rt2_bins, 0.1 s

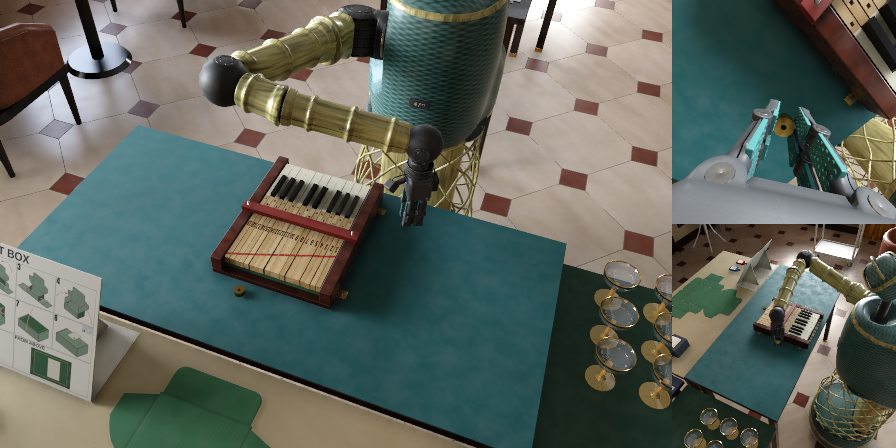R 550 59 935, 0 -1 -100, -93 -37 0, 23. Base. Camera 1642 158 2050, -66 -18 -73, -28 96 2

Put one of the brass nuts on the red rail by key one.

0 135 110 128 128 129 147 222 128 128 128
